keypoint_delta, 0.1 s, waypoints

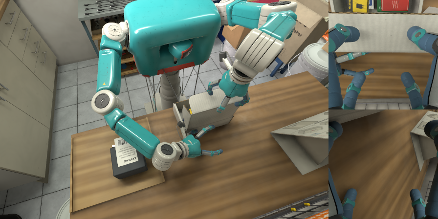R 150 617 231, 79 45 41, 57 -31 -76, 118, tips 0 -65 123, 66 0 123, 0 66 123, -65 0 124. L 185 439 313, -2 99 14, 46 -12 88, 76, tips 0 45 123, 44 0 123, 0 -44 123, -44 0 123. Base. Camera 1488, -3 85 53, 100 4 0

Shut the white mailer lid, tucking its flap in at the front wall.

R500501499502498497497501503t500500500i500500500m500500499r500500500 L499513506500500500500500500t500500500i500500500m500500500r500500500 B500500500
